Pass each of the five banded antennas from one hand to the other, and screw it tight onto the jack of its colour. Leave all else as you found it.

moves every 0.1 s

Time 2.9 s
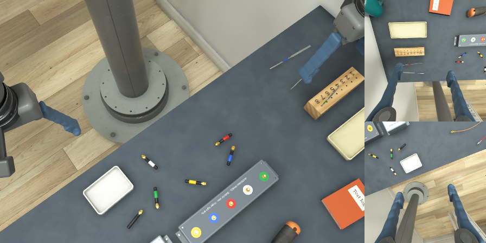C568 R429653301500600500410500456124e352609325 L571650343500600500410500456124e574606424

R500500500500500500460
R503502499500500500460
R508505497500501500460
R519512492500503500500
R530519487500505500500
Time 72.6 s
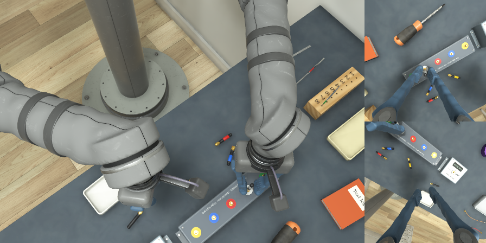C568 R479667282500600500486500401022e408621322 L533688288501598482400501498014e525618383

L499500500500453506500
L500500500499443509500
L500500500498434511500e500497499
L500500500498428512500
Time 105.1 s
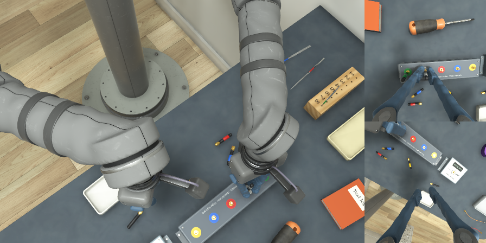C568 R479667282500600500486500401022e408621322 L533694288504598482407497464006e523620382

L500502500502565488500
L500502500503565488500
L500503500503564488500
L500503500503563488500e497496498
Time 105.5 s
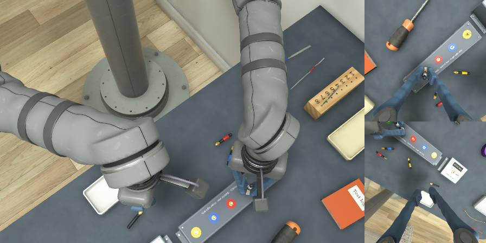C568 R479667282500600500486500401022e408621322 L533694288504598482406510532007e523621383

L500503499502559489500
L500503499502551490500
L500502500501535493500
L500502500501520495500
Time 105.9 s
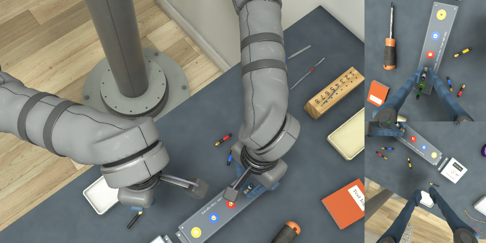C568 R479667282500600500486500401022e408621322 L532694288503598482435516574007e523620382

hold
hold
hold
hold
L500500500500500500500
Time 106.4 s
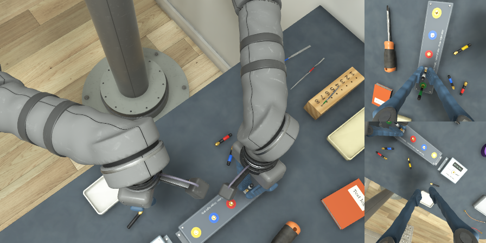C568 R479667282500600500486500401022e408621322 L533694288504598482439517577006e523620382

hold
hold
hold
L500500500500500500512
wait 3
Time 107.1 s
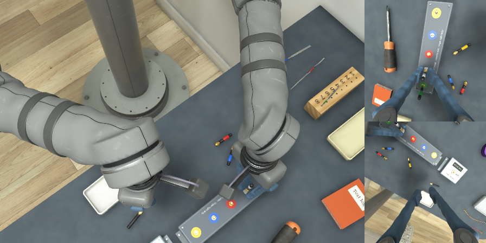C568 R479667282500600500486500401022e408621322 L533694288504598482439516577018e523620382

hold
hold
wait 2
L500494500500499500506
L500488500
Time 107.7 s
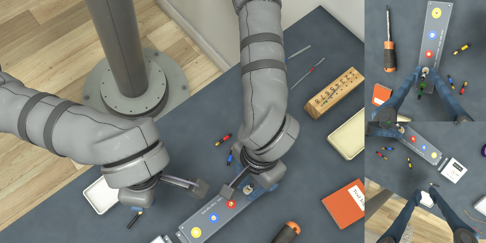C568 R479667282500600500486500401022e408621322 L533694288504598482439516577018e523620382

L500476500499498501500
R501500500500500500508 L500467500499496503500
R505503502 L500460500499492507500
R511507504 L500458500499487511500
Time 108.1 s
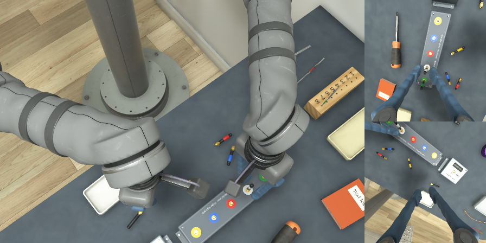C568 R480667282500600500486500401022e409621322 L532684288501598481434515574024e528618384

R520515507 L502463502497481516500
R530522511 L504470503495476520500
R541530516 L509478505493472523500
R548536518 L512483506492470525500
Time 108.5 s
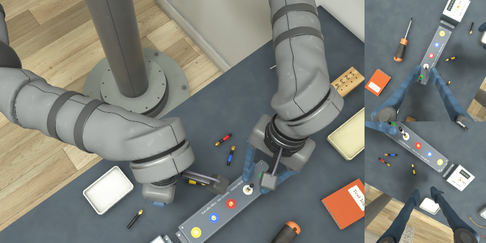C568 R489674286500600500486500401030e416623324 L534675289487596474416503554024e537617388

R550540519 L515486507490469525500e550521539
R548542518 L517487507488468525500
R541540516 L518488507485468523500
R532535512 L518488508484469522500
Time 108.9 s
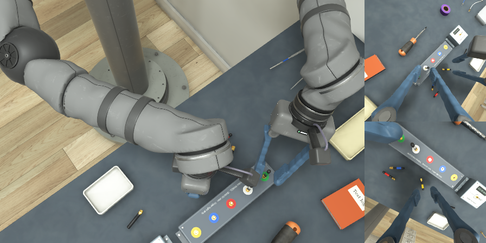C568 R503686291499600501486501401030e430626332 L539671291476586456404485523024e552624400

R522527508 L519488508482469521500
R514519505 L519487508481470519500
L518488507481472517500
R504505501 L515489506482475514500
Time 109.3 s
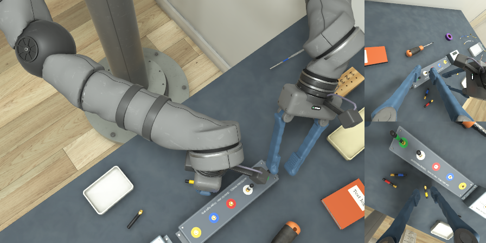C568 R508692293500600500486500401030e436627336 L545667293479571433405468496024e562634417

L512491504486481510500
L509494503489486507500
hold
hold
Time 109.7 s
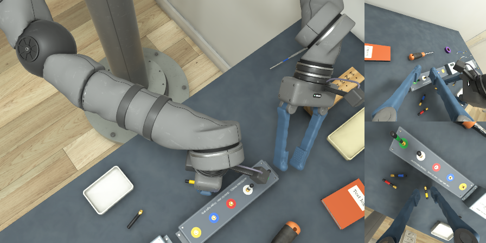C568 R508692293500600500486500401030e437627336 L547665294485562423409460486024e564640426

L501499501
hold
hold
hold
hold
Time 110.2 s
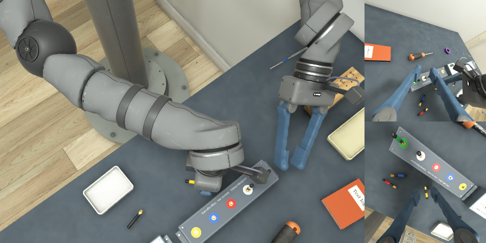C568 R508692293500600500486500401030e437627336 L548665294485561422409460486024e565641427

R500511500500500500492
R500521500
R500527500
R500526500
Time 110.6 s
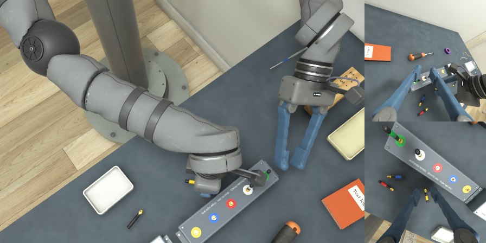C568 R508698293500600500486500401026e438628337 L548665294485561422409460486024e565641427

R500520500
R500515500500500500490
R501510500
R500506500
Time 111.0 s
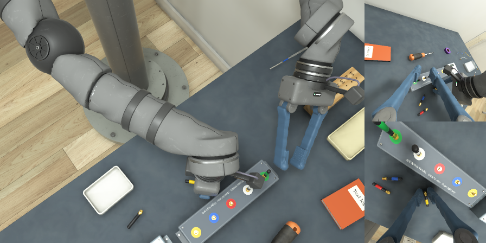C568 R508702293500600500486500401012e439629339 L548665294485561422409460486024e565641427

R500504500
hold
R500504500500501500494
hold
hold
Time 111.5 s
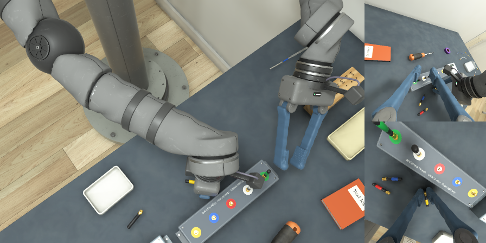C568 R508703293500600500485500401007e439629339 L548665294485561422409460486024e565641427

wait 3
R500497500
R500491500
R499487501500502500500
R497485502500505502500
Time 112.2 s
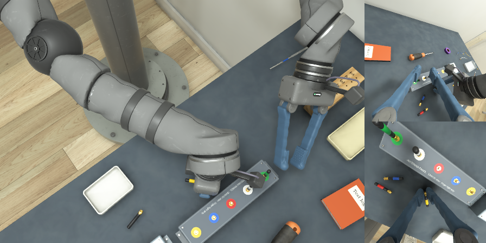C568 R508700293500600500484500401006e438629338 L548665294485561422409460486024e565641427

R493486504502511505500
R490486508503517508500
R485485513505525511500
R480485517506532513500
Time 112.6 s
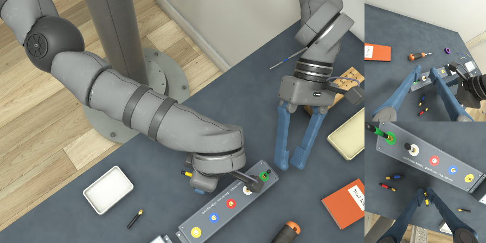C568 R505696295492600504466501406006e440627338 L548665294485561422409460486024e565641427

R476485520508536515500
R474485524509538515500
R474486526511539515500
R475486526513539514500
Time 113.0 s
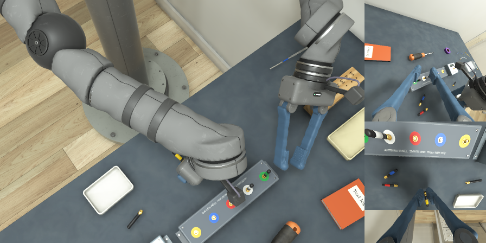C568 R497691302482597519431501427005e441625338 L548665294485561422409460486024e565641427

R477487525515539513500
R480488523516539511500 L499500500
R483489521517539509500 L495499502
R487489517518539507500 L488499504
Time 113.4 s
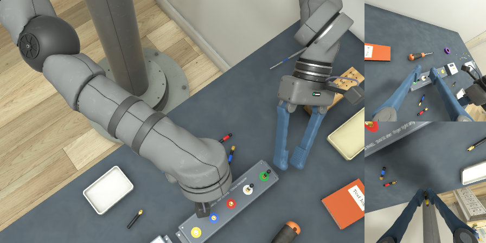C568 R491688309484590541408501461005e439624336 L547665294485561422409460486024e565641427

R492489513518539505500 L477497509
R497489508519539504500 L466496514
R501489502519540502500 L454494519
R505488496519540500500 L445494523
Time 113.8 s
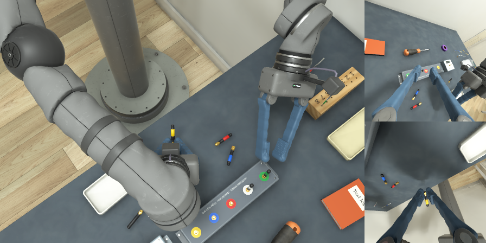C568 R490684312503579561400501503005e432625333 L537664299485561422409460486024e565642428

R509488490519540497500 L438493526
R511488483518539495500 L434492527
R512488479517539493500 L434492527
R511489477516539492500 L436492526
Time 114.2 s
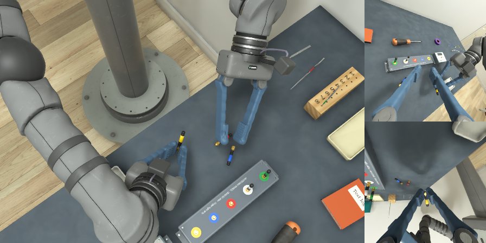C568 R494681307533566568410501544005e423629329 L517661307485561422409460486024e562646429

R508489479515539490500e432541496 L442494521
R505489483514539488500 L449497516
R501490489512537488500 L462500508
R498490494510533488500 L472503502
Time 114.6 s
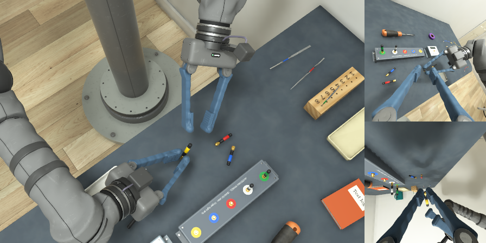C568 R496678302565551556435500576005e402642329 L502660311485561422409460486024e558650426

R496492497508526490500 L484505498
R496494499506518492500 L491505495
R497496500503511495500
L498503497
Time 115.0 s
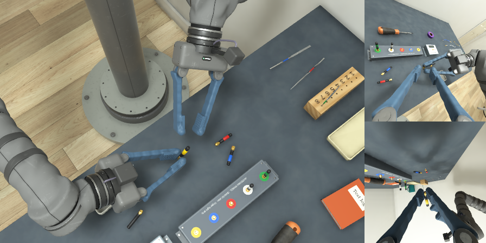C568 R494676302579543544451500587005e387652334 L499662310485561422409460486024e555651424

hold
hold
R500500500501500499500
hold
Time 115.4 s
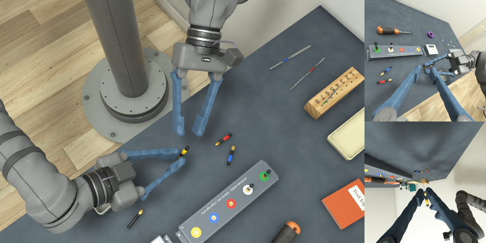C568 R494676302579542543452500588005e386653334 L498662310485561422409460486024e555651423

hold
R501500500500500500500
hold
hold
hold
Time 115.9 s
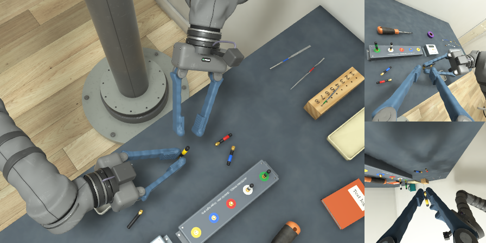C568 R494676302580542544452500588005e386653334 L498662310485561422409460486024e555651423

L500502497
L500506493500500501500
L498511487
L497515482
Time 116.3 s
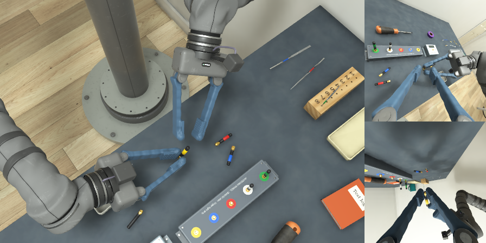C568 R495676302580542544452500588005e386653334 L498664308485561422410460486024e554652423

L497516481
L497514482
L497511486
L498507490
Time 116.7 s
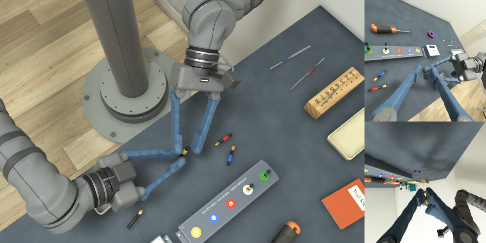C568 R495676302580542544452500588005e386653334 L497668302485561422410459486024e551653420

L499504495
hold
hold
L500500500500500500476
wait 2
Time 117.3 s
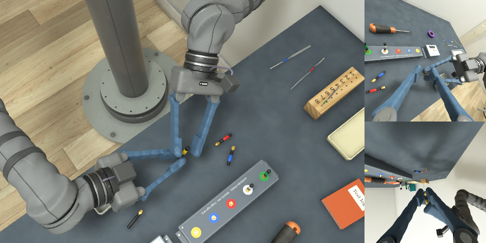C568 R494676302580542544452500588005e386653334 L497669301485561422410459486024e550653419

hold
hold
hold
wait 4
R500500500500500500516
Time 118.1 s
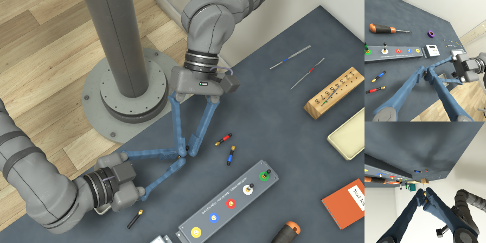C568 R494676302580542544452500588005e386653334 L497669301485561422410460486006e550653419

hold
hold
hold
L500500500
hold
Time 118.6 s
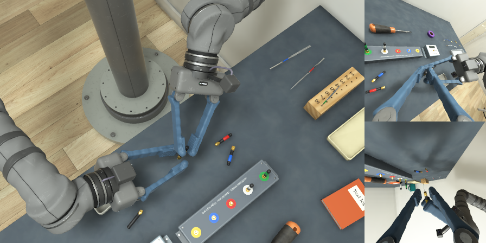C568 R494676302580542544452500588022e386653334 L497669301485561422410459486006e550653419

R497500499
R492498496
R483496491499498502500
R474494487497494504500
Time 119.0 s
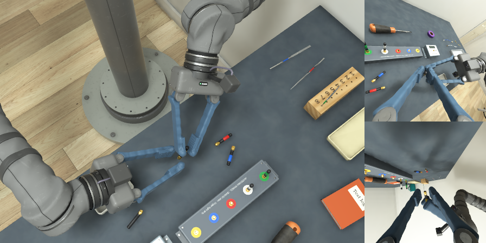C568 R492675300579543544451500587022e385652334 L497669301485561422410459486006e550653419

R467493483494489508500 L501499499500499500500
R462492481491483513500 L502496498
R459493480487478517500 L504494493501498498500
R458493480483474519500 L506493486503496495500
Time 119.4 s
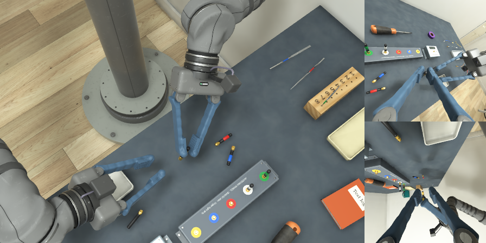C568 R480673295564556552437501577022e386642328 L498668300486561422410460485006e550653419

R458493480480471520500 L508495474505493492500
R459493479478469520500 L509498461507491489500
R460493479476468519500 L509502450509488487500
R460494478474468517500 L509505441510487485500
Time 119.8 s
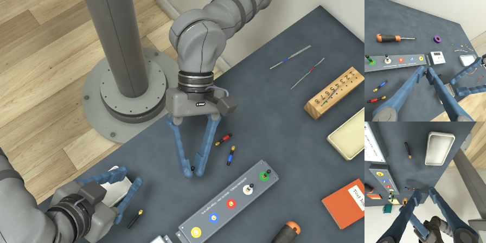C568 R468671289534578552415502553022e394627321 L501668288500568427408472474006e544648407

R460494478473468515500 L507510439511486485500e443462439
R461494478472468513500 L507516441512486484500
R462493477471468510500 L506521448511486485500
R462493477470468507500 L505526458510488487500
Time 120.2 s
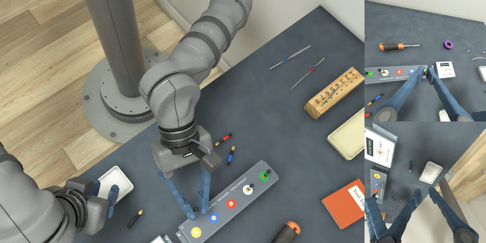C568 R456669282509594532402502521022e394621320 L503673270521575438410490458006e525636389

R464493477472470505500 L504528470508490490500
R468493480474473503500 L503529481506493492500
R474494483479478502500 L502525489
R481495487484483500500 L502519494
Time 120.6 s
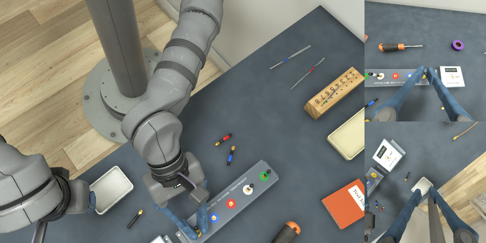C568 R446667276500600507400501493022e384624320 L504681264532577445413500451006e507628381

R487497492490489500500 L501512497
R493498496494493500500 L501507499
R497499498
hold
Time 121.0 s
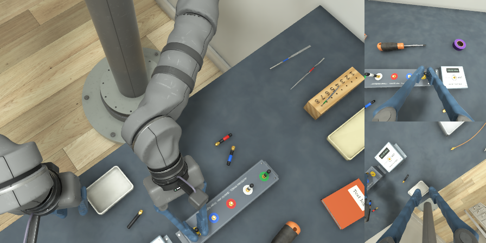C568 R444667274500600500401500485022e379626321 L504683264532577445413501451006e504628380

R500500500500500500500
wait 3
L500500500502502501500
L500500500504505502500
L499499500507511504500
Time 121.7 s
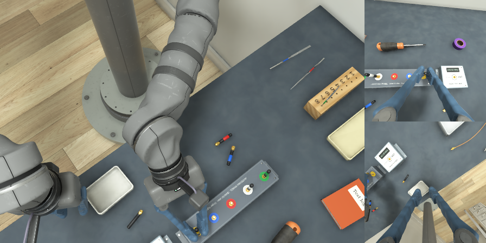C568 R444667274500600500401500485022e379626321 L504684264531578445412501452006e504627380

L499499501510515505500
L499499501510516506500
L499500501510516506500
L499502500507511505500
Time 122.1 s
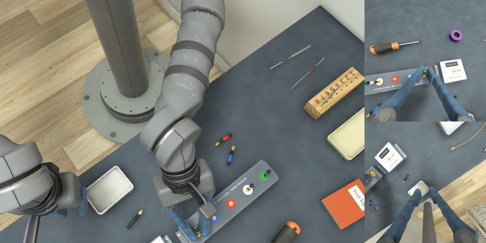C568 R444667274500600500401500485022e379626321 L504683264518585450406500467006e505623379

L499504500504507503500
hold
hold
hold
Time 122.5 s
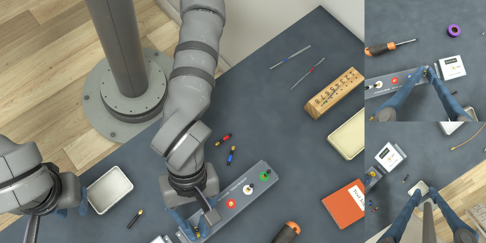C568 R444667274500600500401500485022e379626321 L503684264513587452404499472006e503621378

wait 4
L500501500
L501502500
L501503500
L500504500
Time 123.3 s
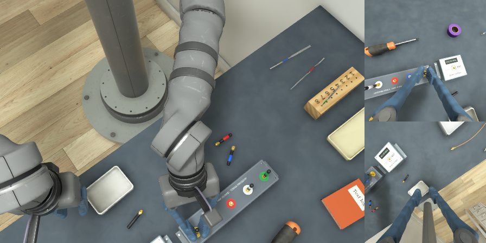C568 R444667274500600500401500485022e379626321 L504685264513587452404499472006e503621378

L500505500
L500505500
L500504500
L500504500
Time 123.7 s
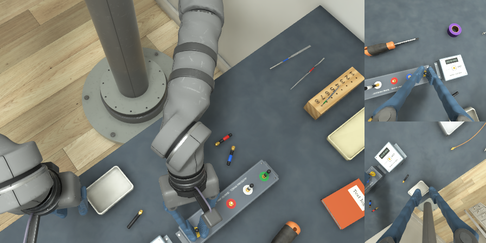C568 R444667274500600500401500485022e379626321 L503686264513587452404499472006e502621378

hold
hold
hold
L500502501
L500500501
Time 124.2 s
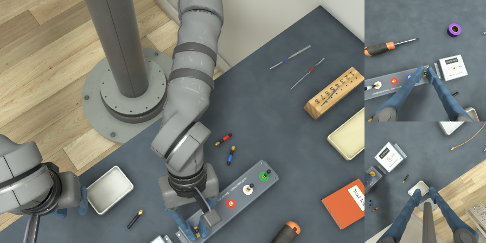C568 R444667274500600500401500485022e379626321 L503686264513587451404499473006e502621378

L500498501
L500496501500500500500
hold
hold
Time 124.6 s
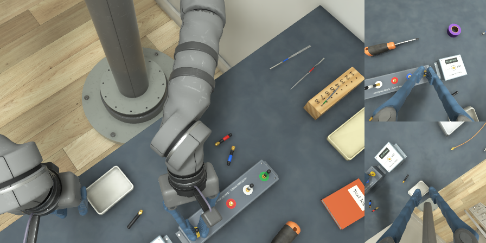C568 R444667274500600500401500485022e379626321 L503685264513587452404499472006e503622378

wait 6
L500501500
L500502500500500501500
L500503500
L500504500
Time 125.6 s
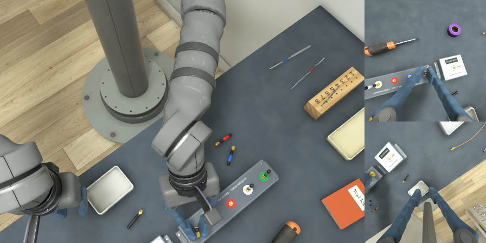C568 R444667274500600500401500485022e379626321 L503685264512587452404498472006e504622378

L500504500
L500504500
hold
hold
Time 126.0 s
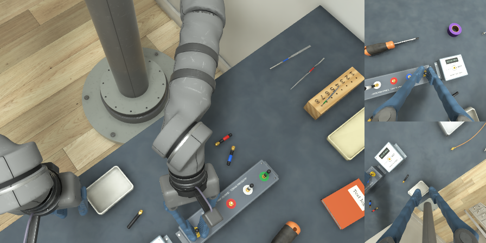C568 R444667274500600500401500485022e379626321 L503686264512587451404498472006e503622378

hold
L500501500500507500500
L499501500500513500500
L499501499500521500500
L499502499500526500500
